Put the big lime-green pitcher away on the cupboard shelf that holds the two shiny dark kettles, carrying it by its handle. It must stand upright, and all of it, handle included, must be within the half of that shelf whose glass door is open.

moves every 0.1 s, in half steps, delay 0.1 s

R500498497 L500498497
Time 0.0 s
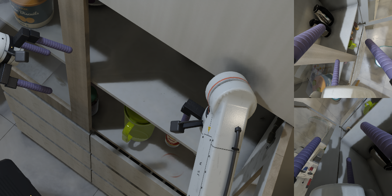C564 R558776352500600500418500557116e536763271 L467770398582556505484532407116e343800408

L506510497501498501500
L513532495506494503500
L524556495509490505500
R498500496 L535576494510488507500
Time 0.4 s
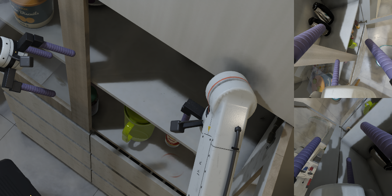C564 R558776352500600500418500557116e536763271 L469775398581557509486534407116e343800408

L542588496512486508500
L545592496513486509500
L545592496513486509500
L544592494512486508500
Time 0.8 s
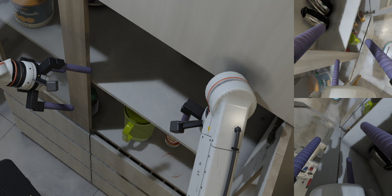C564 R558776352500600500418500557116e536763271 L480797397575562525494543410116e347797409

L544594494512488508500
L544592497512488508491
L542592496512486508500
L542592496512488508481
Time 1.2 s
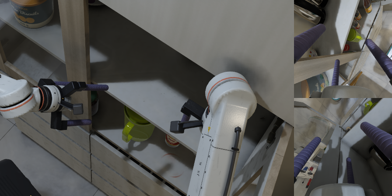C564 R557776352500600500418500557116e536763270 L489816397569563535500549413116e354792410

L539592496510488507500
L537594496510488507487
L534594496512490505500
L532594497512490505490
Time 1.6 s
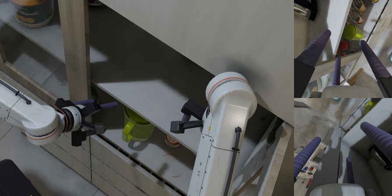C564 R558776352500600500418500557116e536763270 L498837396561564547504556418087e370784410

L530596498510490504500
L525598496510492504490
L523598496511492502500
L518598498511492502500
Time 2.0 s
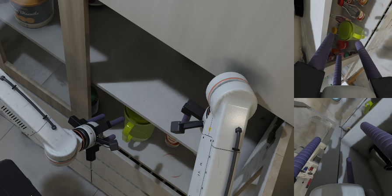C564 R558776352500600500418500557116e536763270 L505859396555562556508563423066e392778409

L514598497511494500500e617516494
L511600497511494500500
L507600498511494500500
L504600498511496497497
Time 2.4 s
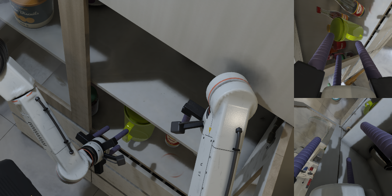C564 R558776352500600500418500557116e536763270 L509882396552557564512570429066e419781407

L500598497513498495500
L496594499513498495500
L494580497511498494500
L491558497508498494500
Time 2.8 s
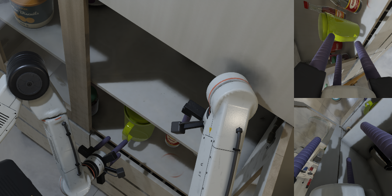C564 R558776352500600500418500557116e536763270 L509904396552549570515576436063e445791400

L493538499506498497500
L493522499
L496508499
L497502500
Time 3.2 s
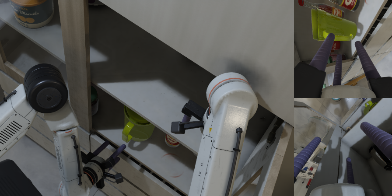C564 R558776352500600500418500557116e536763270 L509911395553545572518577439063e456798395

L497500500
hold
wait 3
L494496500
hold
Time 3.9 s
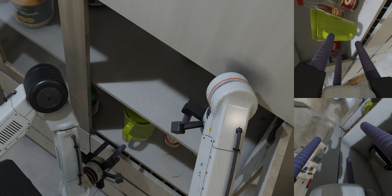C564 R558776352500600500418500557116e536763270 L509912396553545572518577439063e456799396

L496498499
hold
hold
L508506512
L517514526
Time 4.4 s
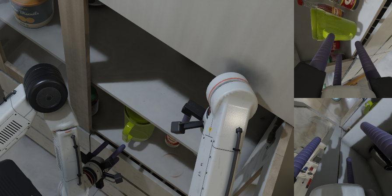C564 R558776352500600500418500557116e536763270 L509912396553545572518577439063e456799396

L525520537
L528522543
L524520539
L520518532e502518510
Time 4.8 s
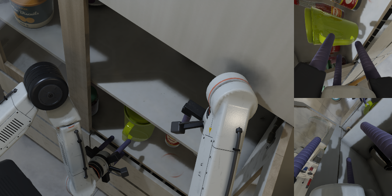C564 R558776352500600500418500557116e536763270 L514916403552545572518577439063e455803400

L519516526e503516506
L518514525e500518511
L513510521e496518516
L506506514500500500500
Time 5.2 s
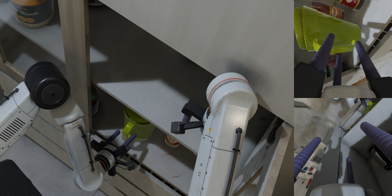C564 R558776351500600500418500557116e536763270 L519920410552545572518577439063e456806402

L500502506
L499498501
L497498500501500499460
L497498500501500499460
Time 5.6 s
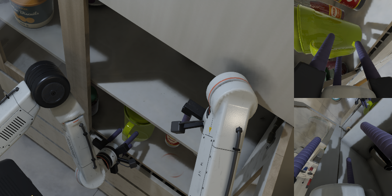C564 R558776352500600500418500557116e536763270 L520921412552545572518577439063e456807403

L497498497500500500460
hold
L497498500500500500460
L497498500500500500490
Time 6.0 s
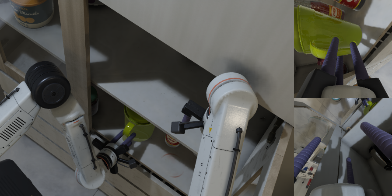C564 R558776352500600500418500557116e536763270 L520921412552545573518578440036e456807402

L497496500500500500490
L496488499499500499490
L494478495
L491472492501500499500
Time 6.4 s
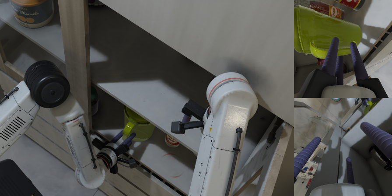C564 R558776352500600500418500557116e536763270 L520921412552545572517577439036e455807403

L493472490
L494480495
hold
hold
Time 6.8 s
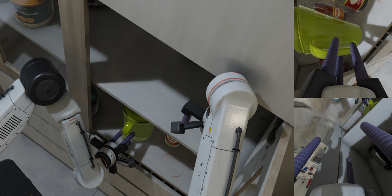C564 R558776351500600500418500557116e536763270 L519916410552545572518577439036e453803402

hold
L485490478501492499500
L470480453501484499500
L459468432503476500500
